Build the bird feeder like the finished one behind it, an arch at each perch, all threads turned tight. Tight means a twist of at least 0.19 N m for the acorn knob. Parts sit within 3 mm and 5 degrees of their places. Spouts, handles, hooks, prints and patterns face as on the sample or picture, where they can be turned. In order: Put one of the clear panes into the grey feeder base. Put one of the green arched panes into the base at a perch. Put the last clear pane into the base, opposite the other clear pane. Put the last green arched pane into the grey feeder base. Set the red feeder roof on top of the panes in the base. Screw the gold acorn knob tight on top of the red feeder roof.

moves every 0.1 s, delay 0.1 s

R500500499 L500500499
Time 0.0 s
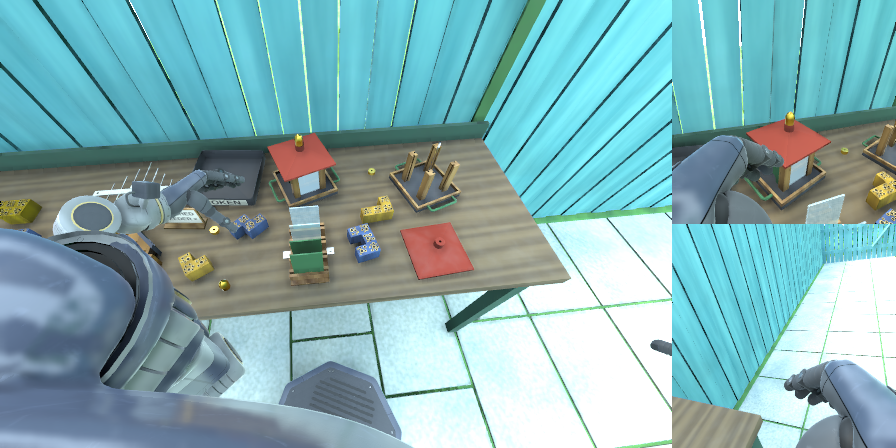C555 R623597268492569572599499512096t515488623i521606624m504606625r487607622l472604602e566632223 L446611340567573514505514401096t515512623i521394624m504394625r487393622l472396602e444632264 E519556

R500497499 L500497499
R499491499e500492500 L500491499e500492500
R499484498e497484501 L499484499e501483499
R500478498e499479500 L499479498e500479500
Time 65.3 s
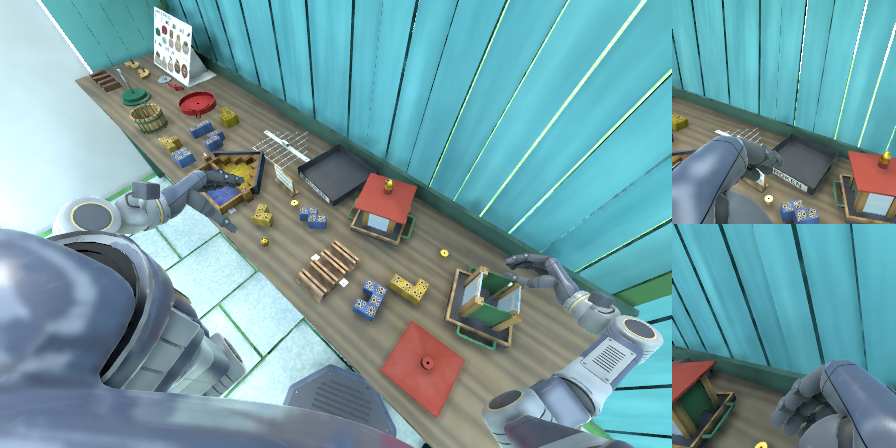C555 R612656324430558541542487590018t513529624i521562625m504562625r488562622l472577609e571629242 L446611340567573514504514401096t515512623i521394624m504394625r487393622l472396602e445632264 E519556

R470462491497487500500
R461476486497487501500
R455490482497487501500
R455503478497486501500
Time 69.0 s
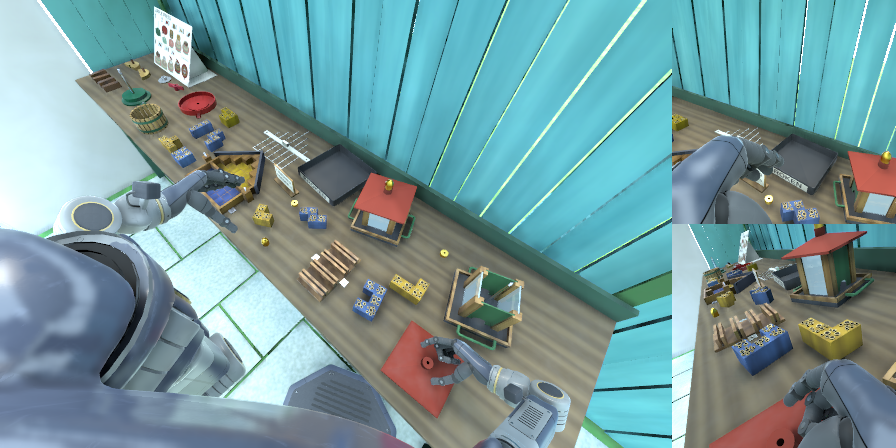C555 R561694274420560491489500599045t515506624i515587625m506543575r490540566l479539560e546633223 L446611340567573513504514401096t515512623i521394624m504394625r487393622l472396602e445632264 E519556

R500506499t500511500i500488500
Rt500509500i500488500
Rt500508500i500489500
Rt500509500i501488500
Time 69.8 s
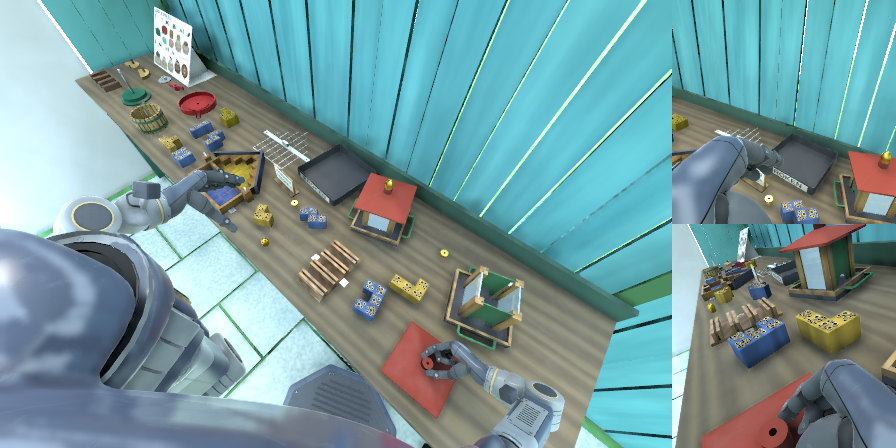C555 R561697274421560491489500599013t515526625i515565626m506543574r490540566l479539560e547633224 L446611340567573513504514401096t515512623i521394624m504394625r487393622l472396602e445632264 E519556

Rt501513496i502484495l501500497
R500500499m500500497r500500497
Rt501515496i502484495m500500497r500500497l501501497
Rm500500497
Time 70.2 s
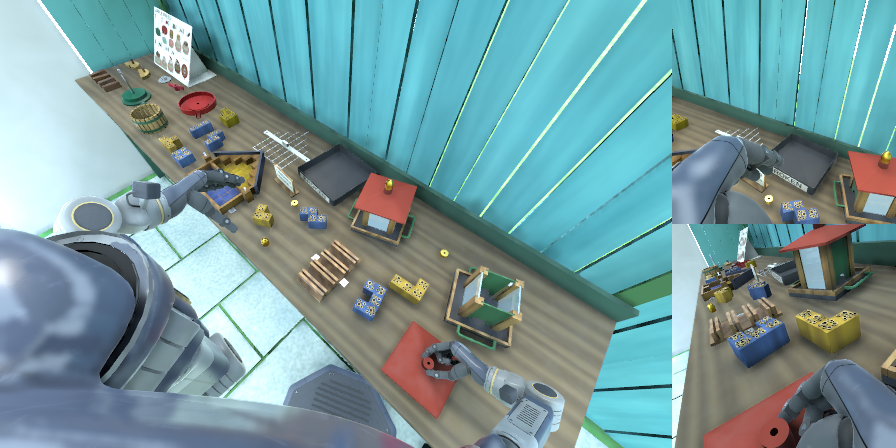C555 R561698274421560491489500599012t515526624i515563625m506544571r490540563l479539557e547633224 L446611340567573513504514401096t515512623i521394624m504394625r487393622l472396602e445632264 E519556

R500496499i502485496m500500497r500500497l500500498
R500490499m500500497r500500497l500500498
R501479499500502500500
R502466498500505500500m500500497r500501497l500501498
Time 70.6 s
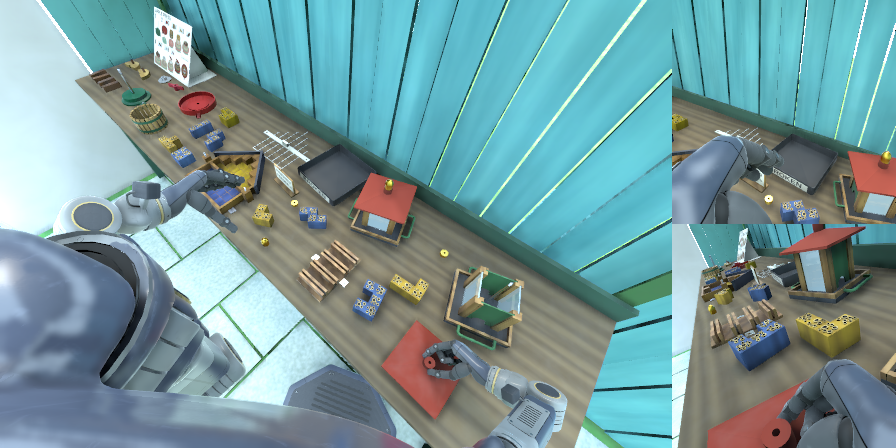C555 R561695274421560492490500599012t514527624i515563626m506544567r490540560l479539554e546633223 L446611340567573513504514401096t515512623i521394624m504394625r487393622l472396602e444632264 E519556

R505458498500510500500
R510457498500515500500t503515496m500500497l500501498
R515458499501517501500
R519460500501518501500m500501498r500501499l500501499
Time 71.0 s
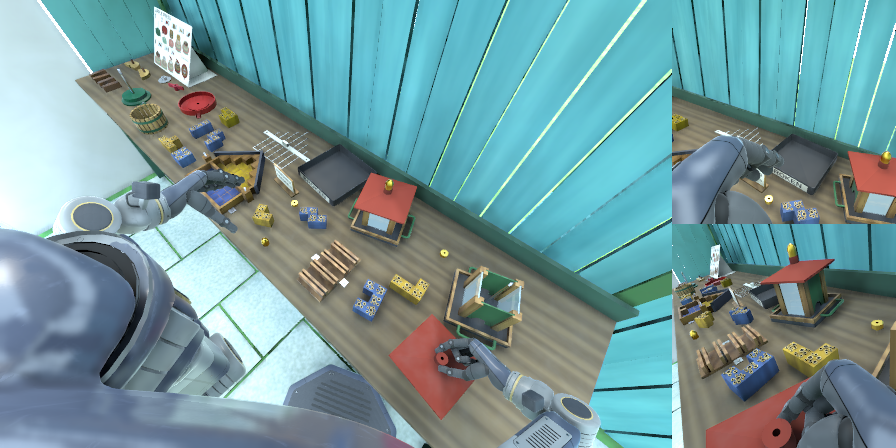C555 R565677274421561506508500600012t514527624i515563626m506544564r490541557l478541552e538631218 L446611340567573514505514401096t515512623i521394624m504394625r487393622l472396602e445632264 E519556

R523462501500518501500
R526464502500518501500
R528467504500518500500r499501499l500501500
R529469506500518500500
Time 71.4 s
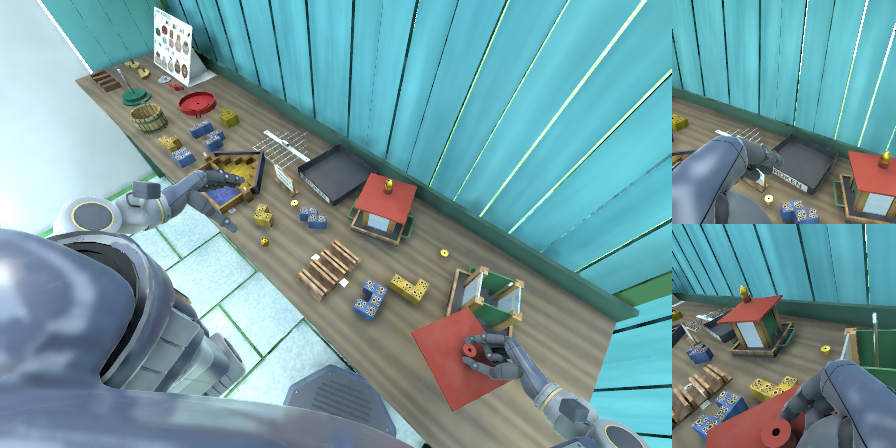C555 R575660276425560528535500594012t515527624i515563626m506545563r490542556l478541551e533630217 L446611340567573513504514401096t515512623i521394624m504394625r487393622l472396602e445632264 E519556

R530470509501518500500
R530472512501518500500
R530475515500518500500
R529477519500518500500
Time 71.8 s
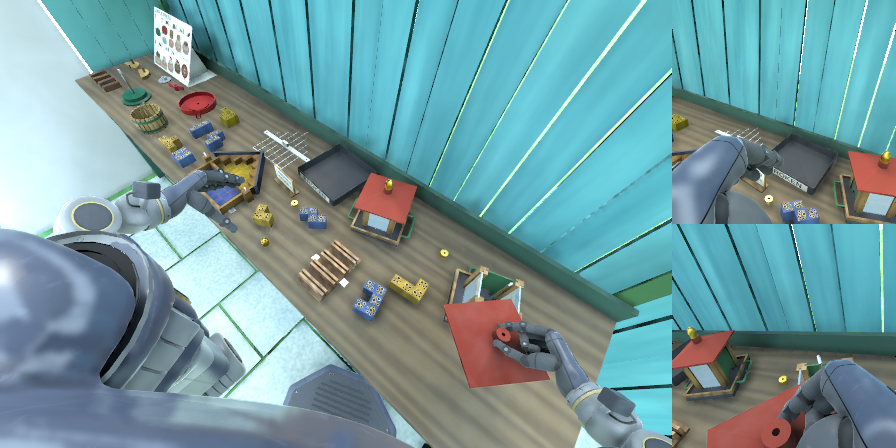C555 R589648282436560547559500580012t515527624i515563626m506545563r490542556l478542551e534630219 L446611340567573514504514401096t515512623i521394624m504394625r487393622l472396602e445632264 E519556

R528480524500518500500
R526483528500518500500
R523488531501518500500
R520492534501518500500
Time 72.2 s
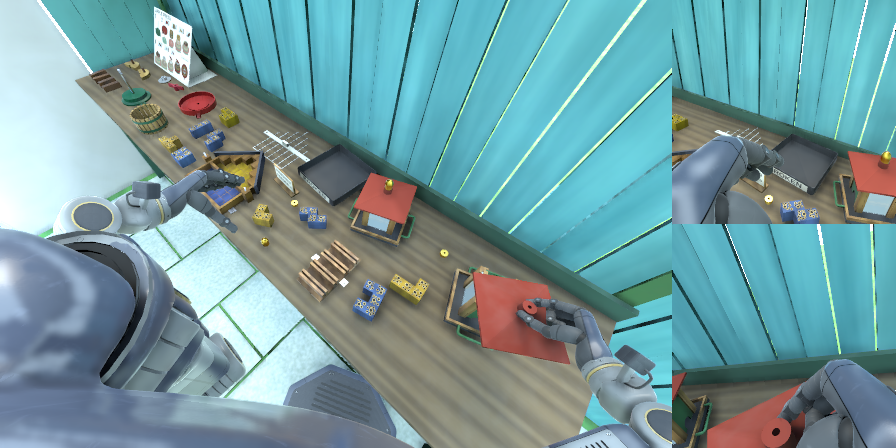C555 R602640294451560563579500561012t515527624i515563626m506545563r490542556l478542551e537631220 L446611340567573514504514401096t515512623i521394624m504394625r487393622l472396602e445632264 E519556

R517499536500518500500
R514508535500518500500
R510515527500514499500
R505517514500507499500
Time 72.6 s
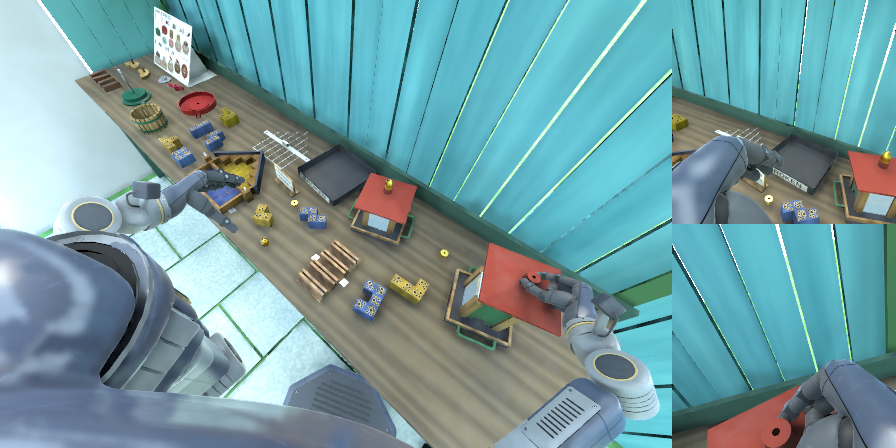C555 R610641310469560574592501539012t515527624i515563626m506545563r490542556l478542551e540631218 L446611340567573513504514401096t515512623i521394624m504394625r487393622l472396602e445632264 E519556

R501514504
R500507499500501500500
hold
hold
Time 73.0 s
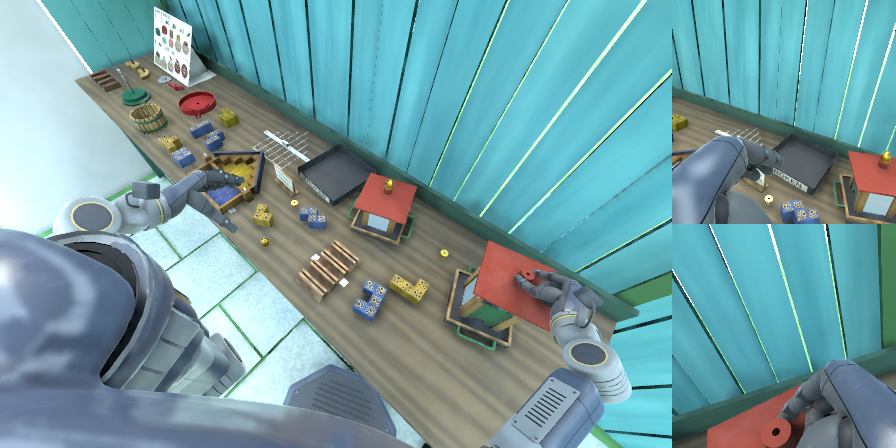C555 R611646312472560575594500535012t515527624i515563626m506545563r490542556l478542551e540631218 L446611340567573514504514401096t515512623i521394624m504394625r487393622l472396602e445632264 E519556

hold
R500502501500495500500
R501505502500491500500
R502504501500493500500
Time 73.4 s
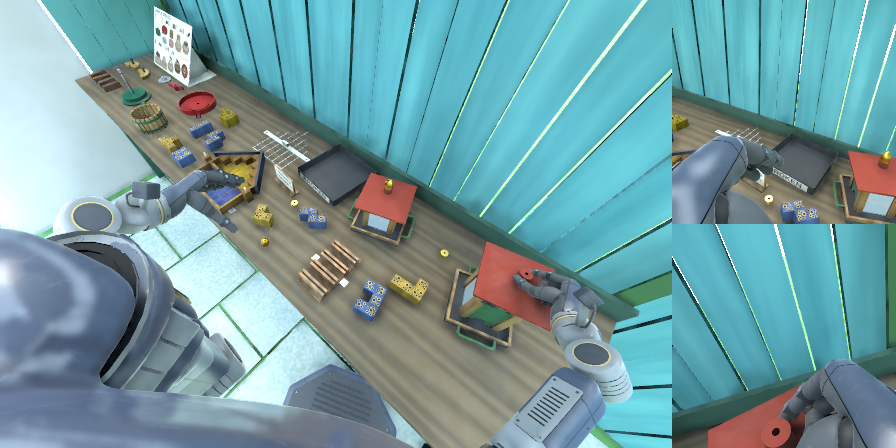C555 R611646313468560573592500540012t515527624i515563626m506545563r490542556l478542551e541632218 L446611340567573514505514401096t515512623i521394624m504394625r487393622l472396602e445632264 E519556

R501503499
R500505498
R499509498
R499515498
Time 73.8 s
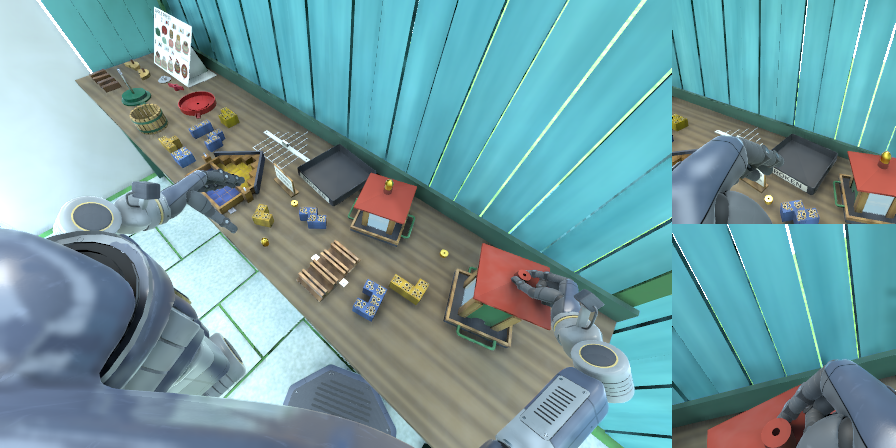C555 R611649313465560572590500544012t515527624i515563626m506545563r490542556l478542551e543632220 L446611340567573513504514401096t515512623i521394624m504394625r487393622l472396602e444632264 E519556

R500522499
R501526499
R500526499
R500520499
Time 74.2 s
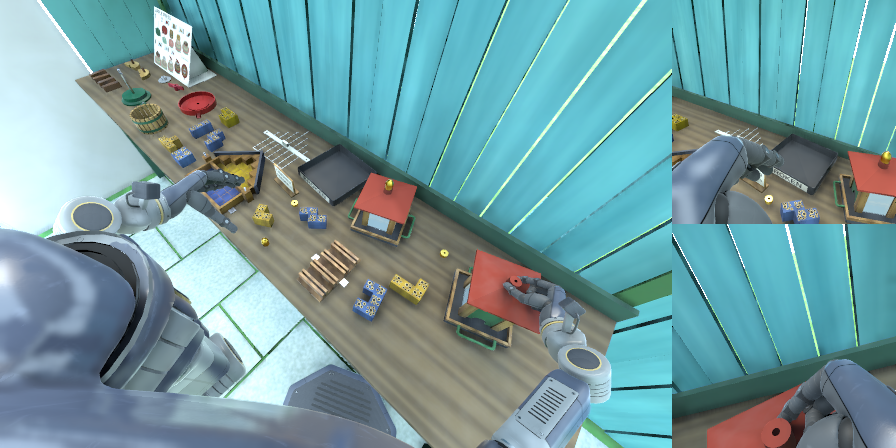C555 R611659313465560572590500544012t515527624i515563626m506545563r490542556l478542551e542632219 L446611340567573514505514401096t515512623i521394624m504394625r487393622l472396602e445632264 E519556

R500512498
hold
R500501498
hold
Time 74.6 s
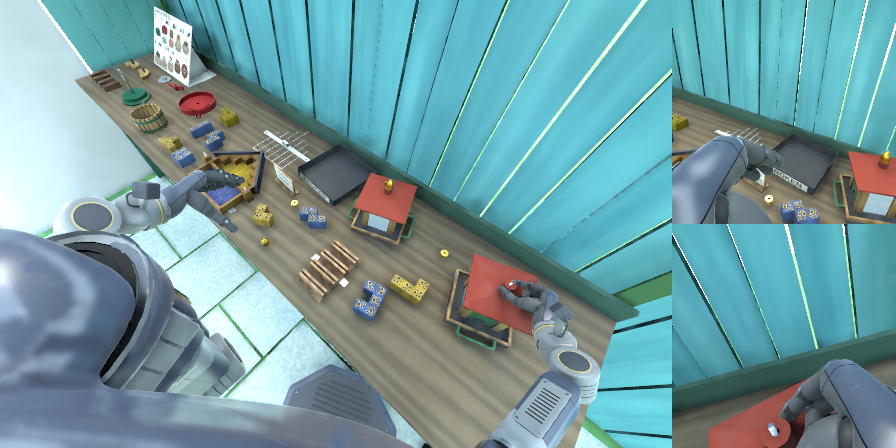C555 R611664313465560572590500543013t515526625i515563626m506545563r490542556l478542551e542632219 L446611340567573513504514401096t515512623i521394624m504394625r487393622l472396602e445632264 E519556

hold
Rt501507499i501492498
R500500499t499500500i500499500
Rt500499500i500502500
Rt500498500i500503500
Rt500497500i500504500
Rt500492500i500509500m500500502r500499502l500499501
Rt500489500i500512500m500497504r501497503l501498505
Rt500493500m500498508r500499506l500499503
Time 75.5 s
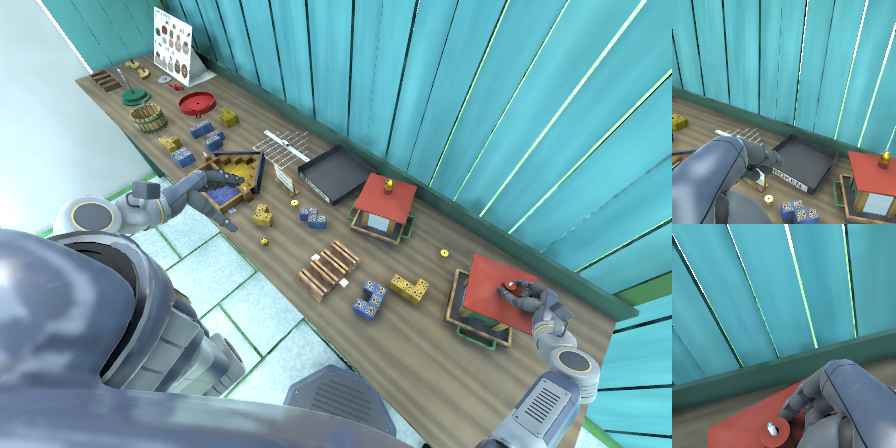C555 R611664313465560572590500543020t515522625i515569626m506545563r490542556l478542551e542632220 L446611340567573514504514401096t515512623i521394624m504394625r487393622l472396602e445632264 E519556

Rt500498500i500504500m500499507r500499504l501498505
Rm500501506r500500503l501499504
Rm500501504r500500502
Rr500500502
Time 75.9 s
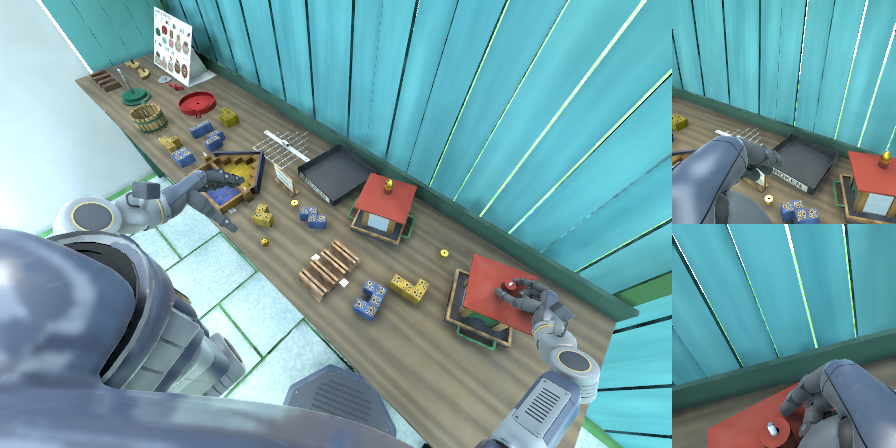C555 R611664313465560572590500543029t515516625i515577626m506543572r490540562l478539557e542632219 L446611340567573514504514401096t515512623i521394624m504394625r487393622l472396602e445632264 E519556

Rr500500502l500500502
Rr500500502
R500496499r500500502
R500491499
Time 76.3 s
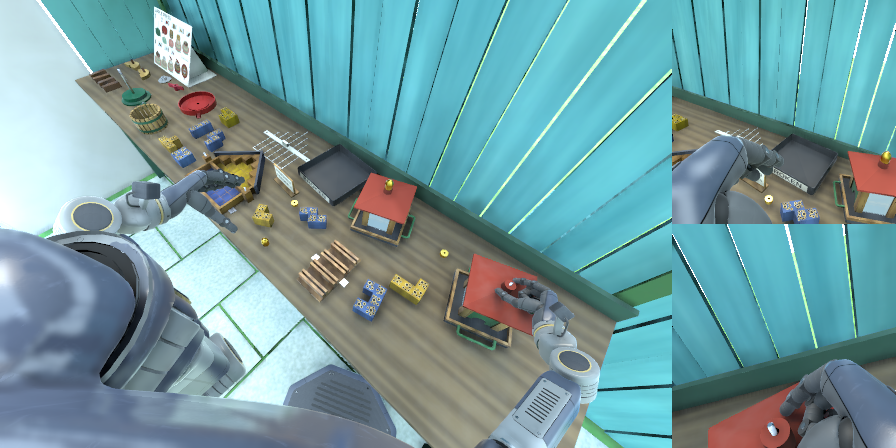C555 R611664313465560572590500543029t515516625i515577626m506543574r490540565l478539560e542632219 L446611340567573514504514401096t515512623i521394624m504394625r487393622l472396602e445632264 E519556

R500484499r500500501
R500476499
R499474499
R500477499
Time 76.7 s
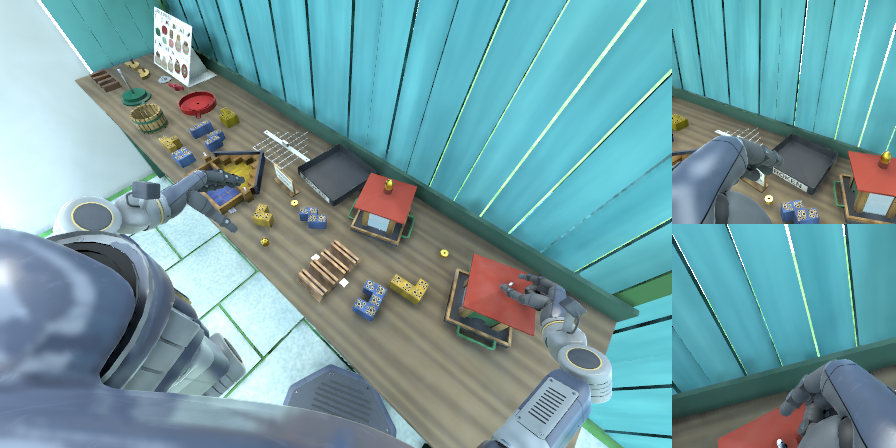C555 R611656313465560572590500543029t515516625i515577626m506543574r490540566l478539560e542632219 L446611340567573514504514401096t515512623i521394624m504394625r487393622l472396602e445632264 E519556

R500484499
R500493499
hold
hold
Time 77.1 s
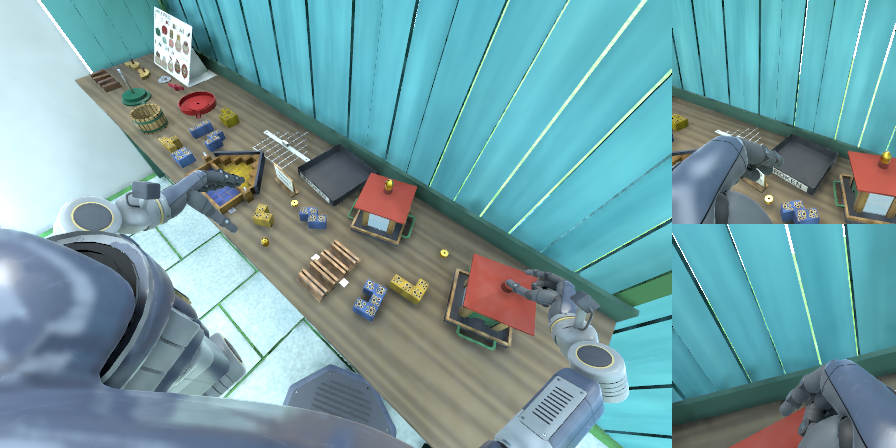C555 R611651313465560572590500543029t515516625i515577626m506543574r490540566l479539560e543632220 L446611340567573514504514401096t515512623i521394624m504394625r487393622l472396602e445632264 E519556

R500495499
R500491499
R500493499
hold
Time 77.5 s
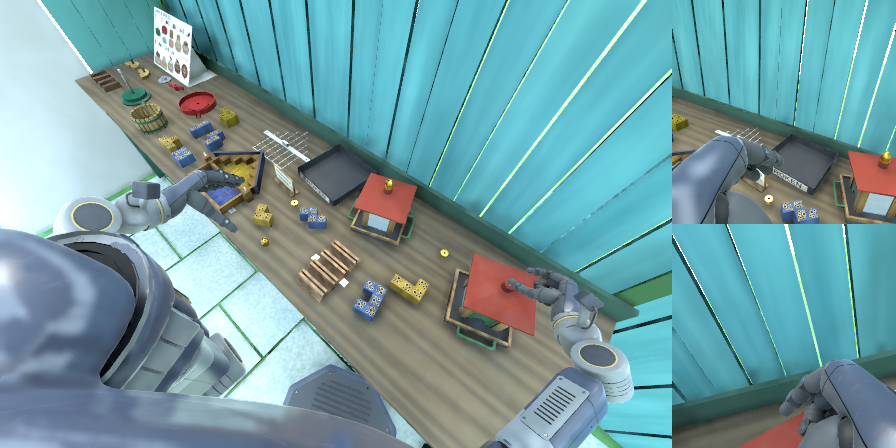C555 R611648313465560572590500543029t515516625i515577626m506543574r490540566l479539560e543632220 L446611340567573514504514401096t515512623i521394624m504394625r487393622l472396602e445632264 E519556

hold
hold
B501503500
B503511500
B507522500
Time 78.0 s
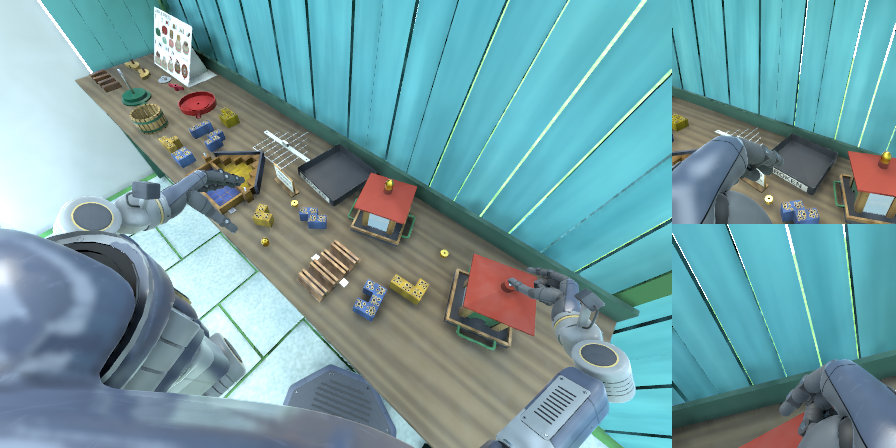C555 R611648313465560572590500543029t515516625i515577626m506543574r490540566l479539560e543632220 L446611340567573514504514401096t515512623i521394624m504394625r487393622l472396602e444632264 E519556

B510534500
B513543500
B515550500
B517555500
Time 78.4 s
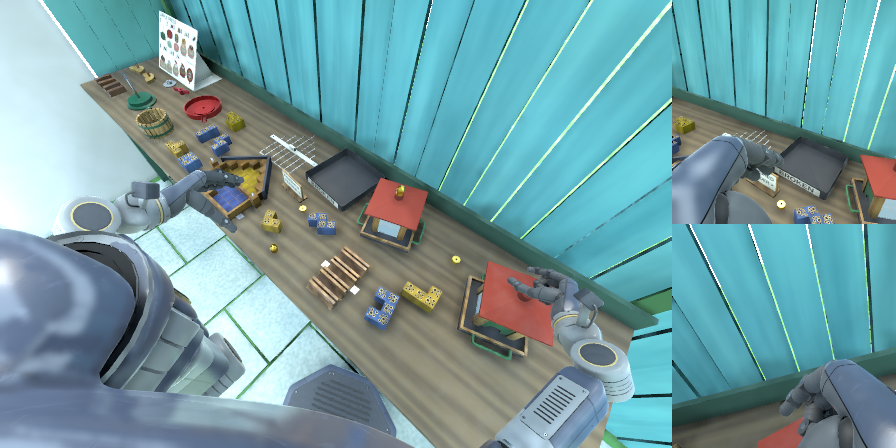C555 R610648314465560572590500544029t515516625i515577626m506543574r490540566l479539560e541632221 L445611341567573514505514401096t515512623i521394624m504394625r487393622l472396602e443632265 E519556

B517557500
B517556500
B516553500
B515548500
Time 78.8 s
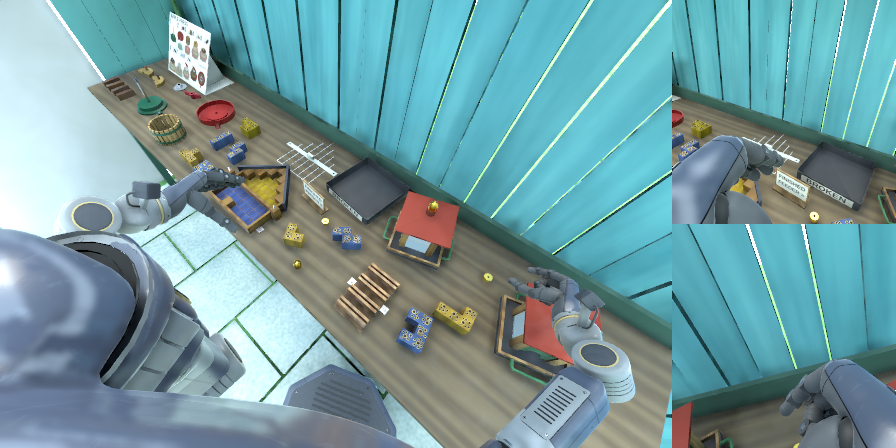C555 R611648313465560572590500543029t515516625i515577626m506543574r490540566l479539560e543632220 L446611340567573513505514401096t515512623i521394624m504394625r487393622l472396602e445632264 E519556

B513541500
B510532500
R503500497 B506521500
B502509500
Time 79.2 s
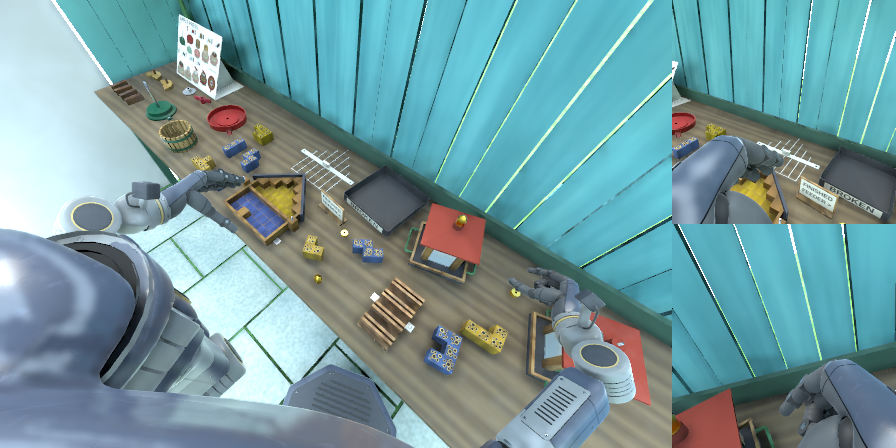C556 R612648313465561572590500543029t515516625i515577626m506543574r490540566l479539560e544632219 L447612340567573513505514401096t515512623i521394624m504394625r487393622l472396602e446632263 E519556

hold
hold
hold
hold
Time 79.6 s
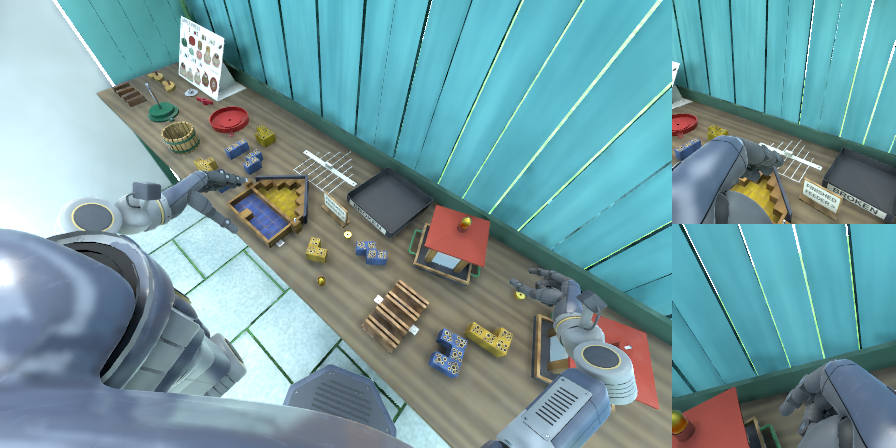C555 R612648313465560572590500543029t515516625i515577626m506543574r490540566l479539560e543632220 L447611340567573514504514401096t515512623i521394624m504394625r487393622l472396602e445632264 E519556

hold
hold
hold
hold
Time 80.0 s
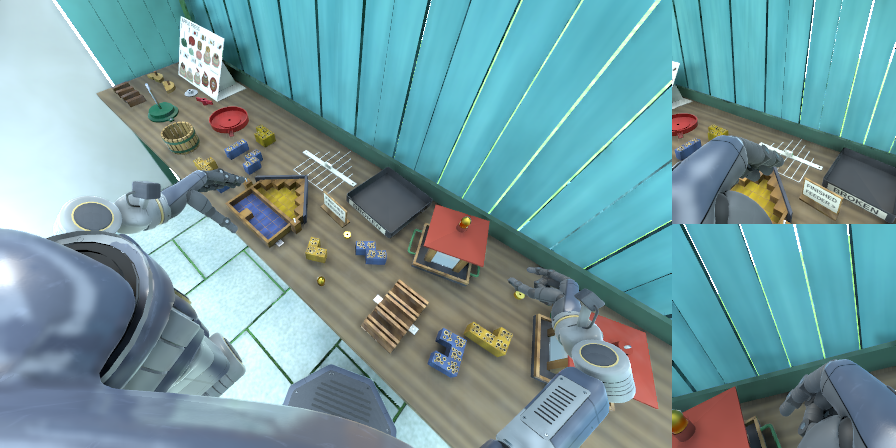C555 R611648313465560572590500543029t515516625i515577626m506543574r490540566l479539560e543632220 L446611340567573513504514401096t515512623i521394624m504394625r487393622l472396602e445632264 E519556

hold
E499500
E486500
E459499
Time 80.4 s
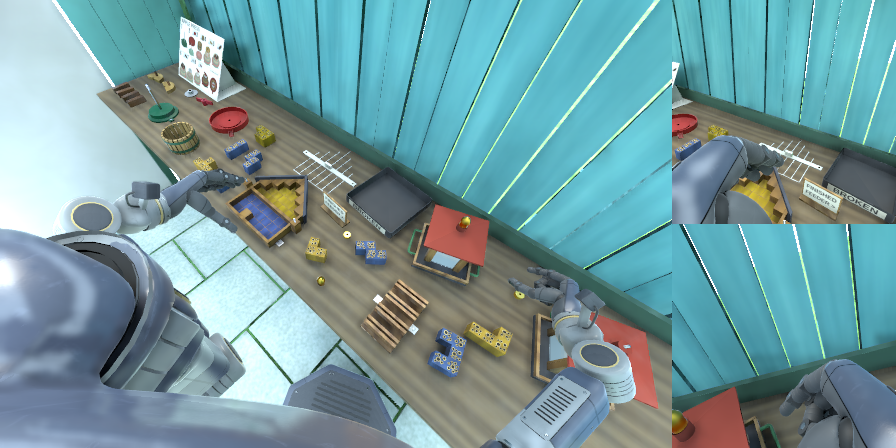C555 R611648313465560572590500544029t515516625i515577626m506543574r490540566l479539560e543632220 L446611340567573514505514401096t515512623i521394624m504394625r487393622l472396602e444632264 E519556

E426497
E401496
E391496
E400497
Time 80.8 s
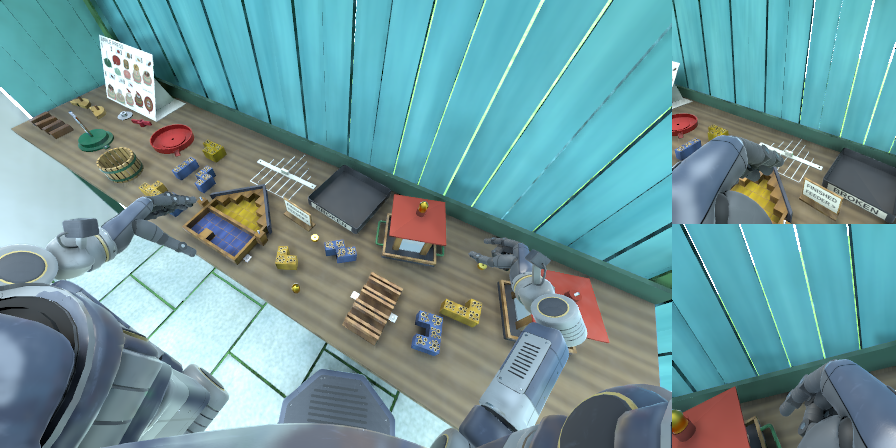C555 R587648339448560560576500565029t515516625i515577626m506543574r490540566l479539560e545632232 L420611323561573530530514406096t515512623i521394624m504394625r487393622l472396602e439633249 E504555

E428498
hold
hold
hold
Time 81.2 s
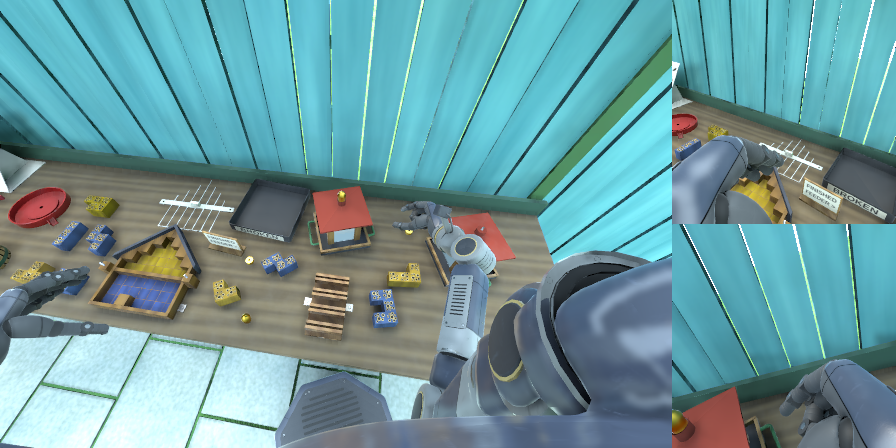C554 R544648363430560538548500588029t515516625i515577626m506543574r490540566l479539560e542632247 L394612289547573550561514422096t515512623i521394624m504394625r487393622l472396602e437633226 E484554

hold
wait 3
Rt500499500i500502500m500500501
Rt500494501i501509501m499501512
Rt500484501i504519501m498514535
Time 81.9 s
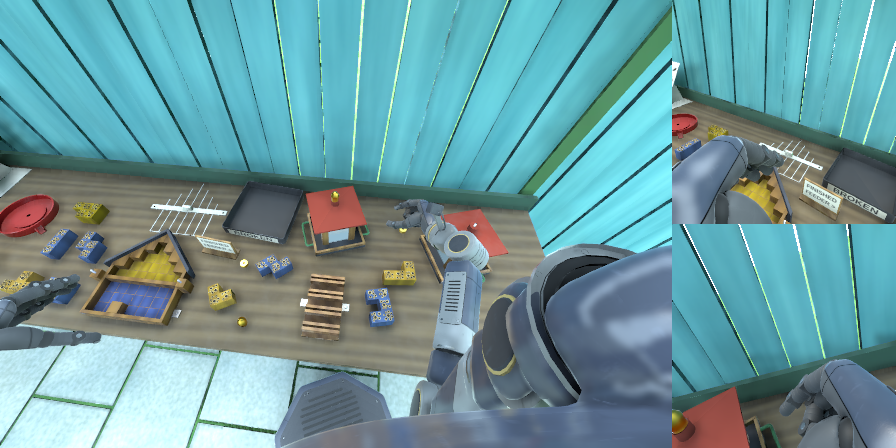C554 R542648364429560537547500588029t515516625i515578626m506543574r490540566l479539560e542632248 L393612287546573551562514423096t515512623i521394624m504394625r487393622l472396602e437633225 E482554

Rt500476499i506521499m499537547
Rt500478497i504517497m499558537
Ri505510497m502545516
Rm502528502
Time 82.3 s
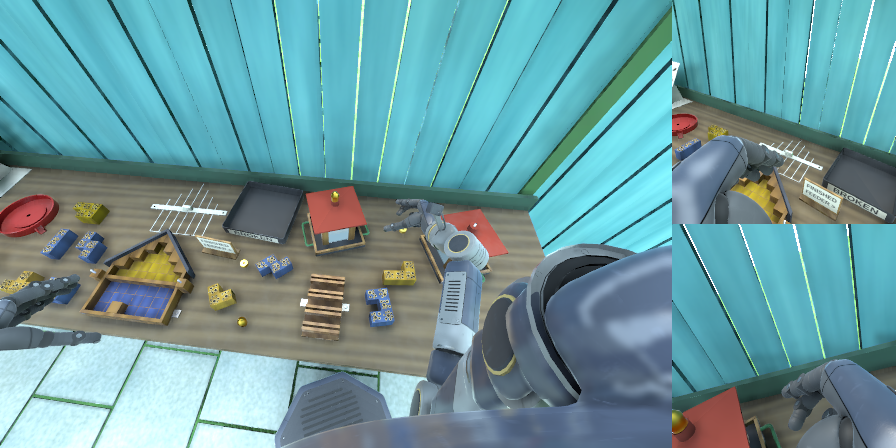C554 R542648364429560537547500588079t515493625i520598627m504577623r490540566l479539560e542632248 L393612287546573551562514423096t515512623i521394624m504394625r487393622l472396602e437633225 E482554

Rm501512499
hold
hold
hold
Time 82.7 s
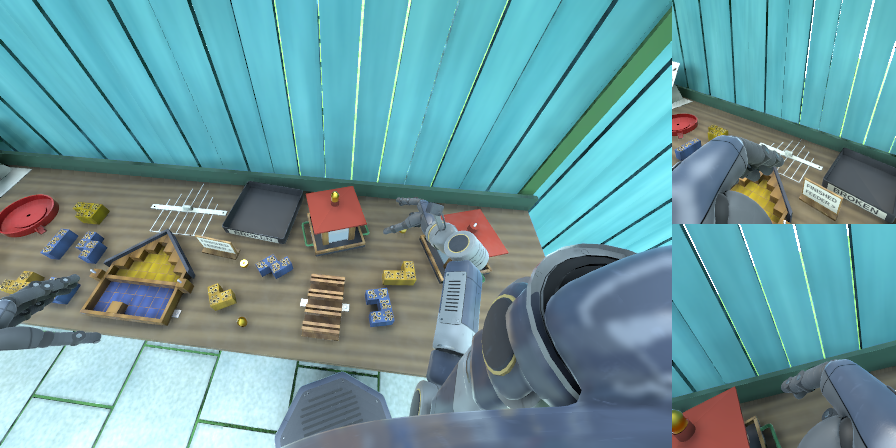C554 R542648364429560537547500588096t515488623i523602625m506606625r490540566l479539560e542632248 L393612287546573551562514423096t515512623i521394624m504394625r487393622l472396602e437633225 E482554

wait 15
R492501500500499500500t500513502i500494500m500491501
R482503501501497498500t500518502i500490500m500487501
R470506502502493495500t500516501m500488500
R459508503503489493500t500511500i501491500m500489500
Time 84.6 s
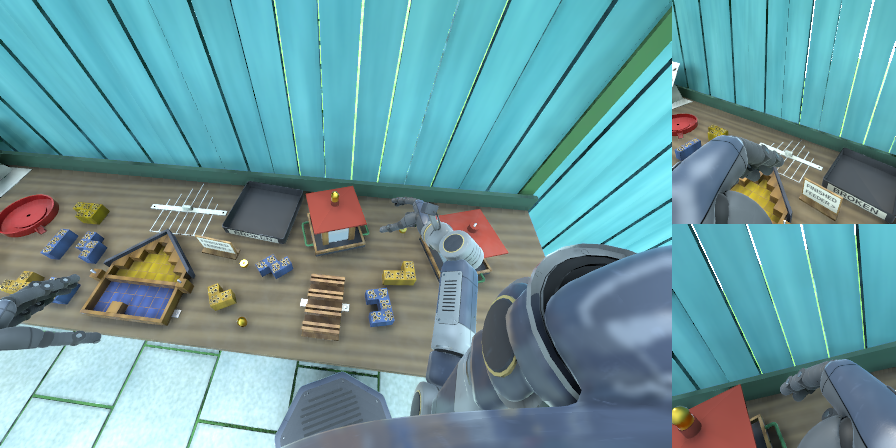C554 R538649364429561536545499589085t515498624i523596626m506599626r490540566l479539560e542632248 L393612287546573551562514423096t515512623i521394624m504394625r487393622l472396602e437633225 E482554

R455509504503486491500t500504500i501496500m500490500
R455509503504484490500t500502500i500496500m500495500
R455509501504484490500t500501500i500497500m500496500
R455509498504485491500i500501500m500499500
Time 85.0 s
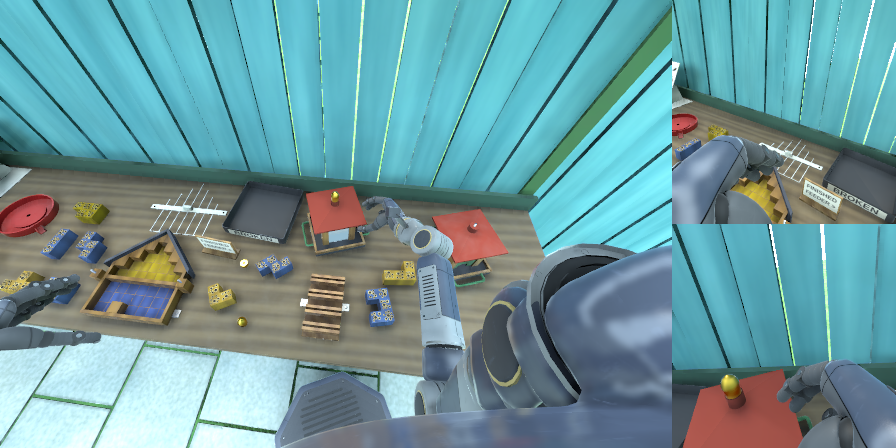C554 R519654366432569525525490596065t515507625i524588626m506587626r490540566l479539560e545633250 L393612287546573551562514423096t515512623i521394624m504394625r487393622l472396602e437633225 E482554

R455509496504485491500t500506500i500499500m500497500r500500499l500500499
R455510494504485490500t500501500m500499500r500501500l501500500
R455510492504485490500t500506500i500496500m500496499r500500499l500500499
R456510489503484491500t500497500i500498500m501501500r500500501l501500500
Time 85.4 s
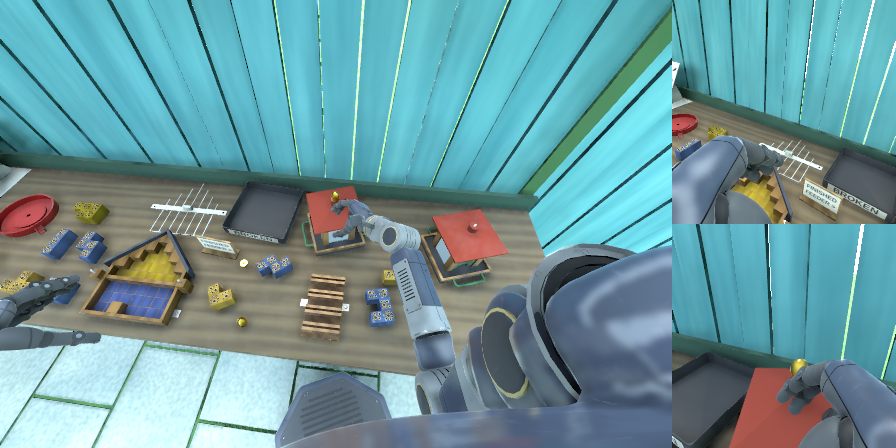C554 R498658364438578513499483598060t515511625i524587626m506585626r490540565l479539559e547633256 L393612287546573551562514423096t515512623i521394624m504394625r487393622l472396602e437633225 E482554

R457510486503484491500
R458511484504485490500m500502500
R459511481504485490500
R460511479504485491500
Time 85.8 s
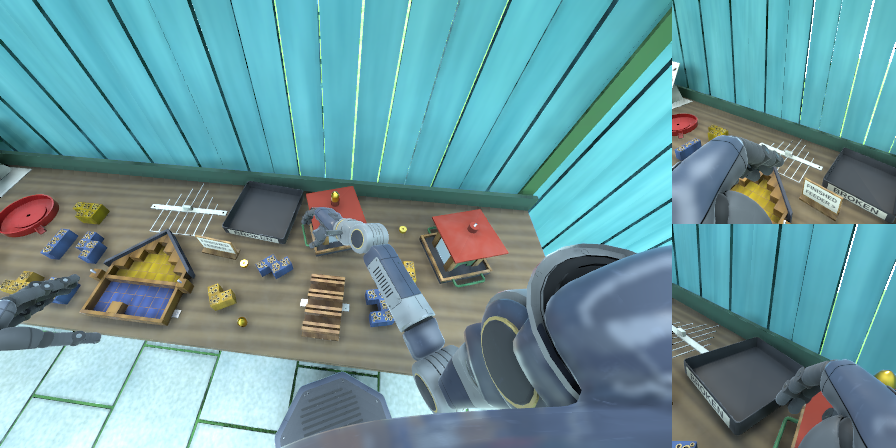C554 R479664358449586504473480594061t515509625i524585626m507585625r490540566l479539559e548633262 L393612287546573551562514423096t515512623i521394624m504394625r487393622l472396602e437633225 E482554

R462511476504485491500
R464512473504484491500
R465513471503484491500
R467512470504485490500
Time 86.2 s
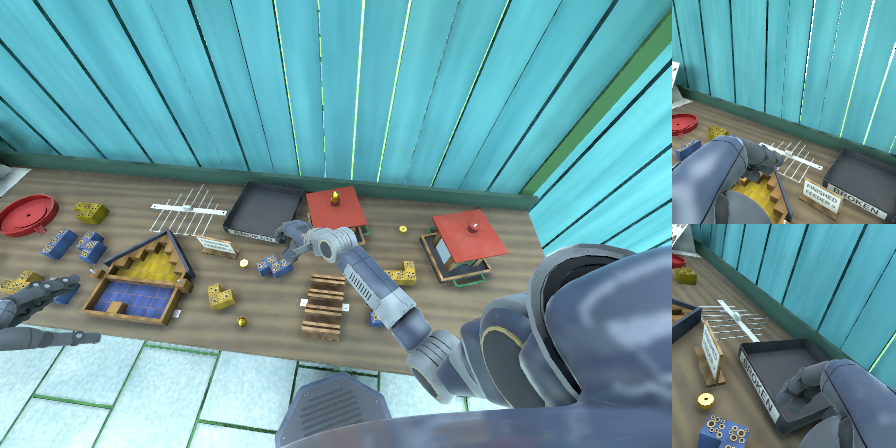C554 R462670348462592498448481583062t515508625i524585626m506585625r490540566l479539559e546633268 L393612287546573551562514423096t515512623i521394624m504394625r487393622l472396602e437633225 E482554

R469512467504485490500
R470512465503484491500
R471513464503484491500
R473513463504485491500
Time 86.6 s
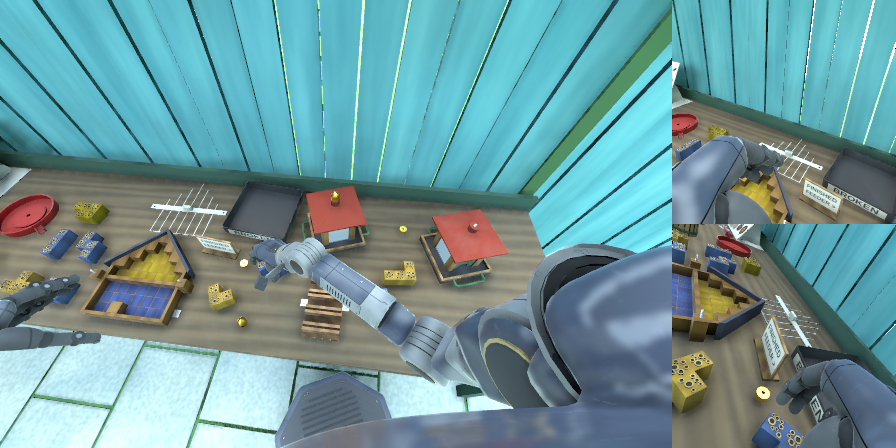C554 R448676334477597496427486567062t515508625i524585626m506585625r490540566l479539559e543632274 L393612287546573551562514423096t515512623i521394624m504394625r487393622l472396602e437633225 E482554

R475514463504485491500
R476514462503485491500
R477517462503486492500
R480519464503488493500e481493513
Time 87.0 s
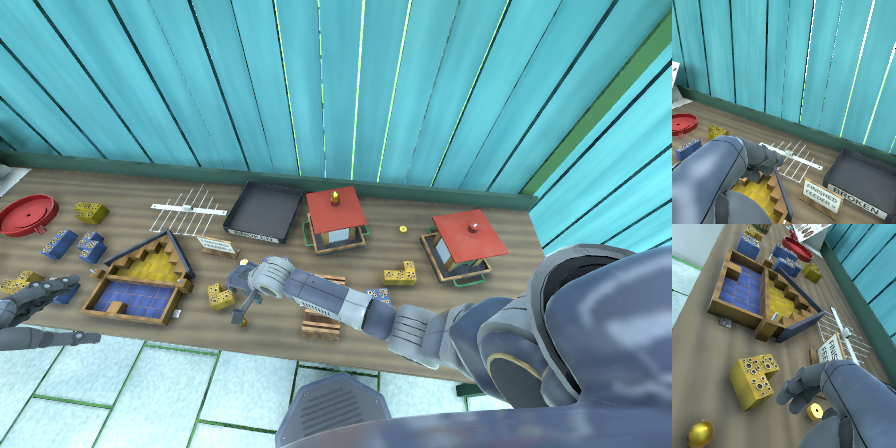C554 R436682318493600498412495548062t515508625i524585626m506585625r490540566l479539559e537630280 L393612287546573551562514423096t515512623i521394624m504394625r487393622l472396602e437633225 E482554

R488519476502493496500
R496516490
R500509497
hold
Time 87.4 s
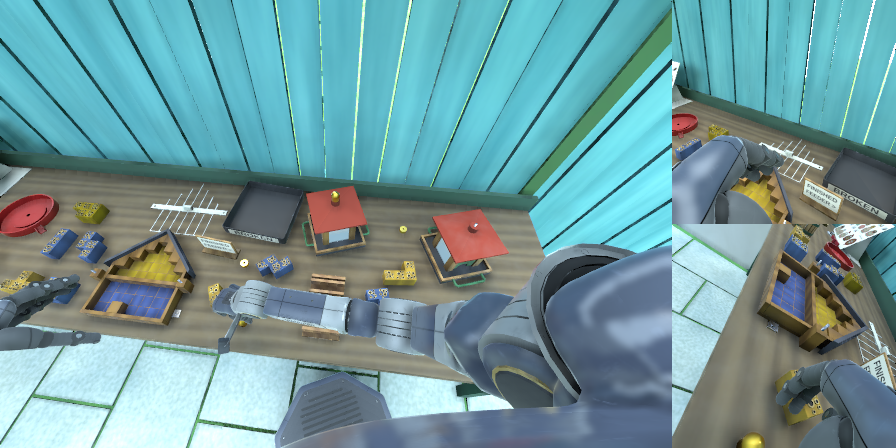C554 R430691307500600500407500537062t515508625i524585626m506585625r490540566l479539559e531628284 L393612287546573551562514423096t515512623i521394624m504394625r487393622l472396602e437633225 E482554

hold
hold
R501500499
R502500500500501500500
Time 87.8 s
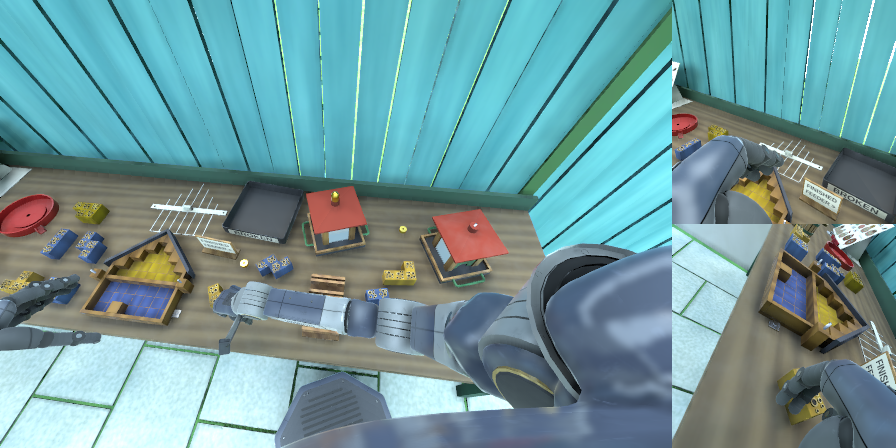C554 R430691307500600500407500537062t515508625i524585626m506585625r490540566l479539559e531628283 L393612287546573551562514423096t515512623i521394624m504394625r487393622l472396602e437633225 E482554

R504500503500504500500
R506499507500508500500
R507499509500513500500
R507500510500515500500
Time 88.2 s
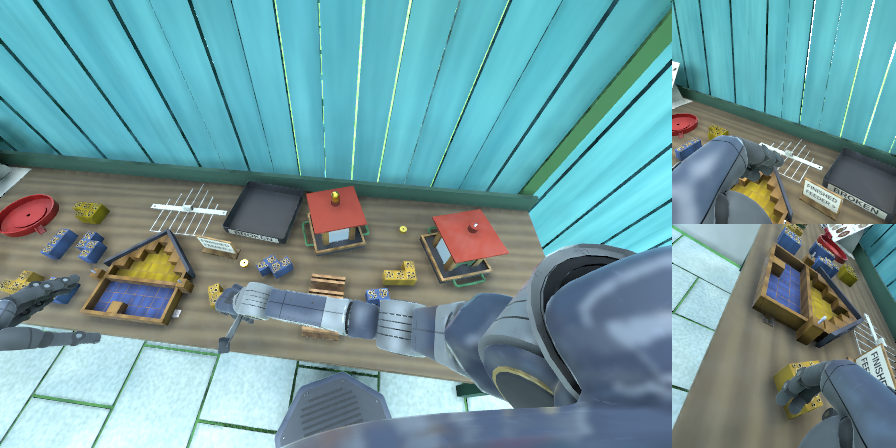C554 R431692309500600500410500543062t515508625i524585626m506585625r490540566l479539559e531628283 L393612287546573551562514423096t515512623i521394624m504394625r487393622l472396602e437633225 E482554

R508500510500516500500
R509500510500516500500
R508500510500516500500
R508500510500515500500
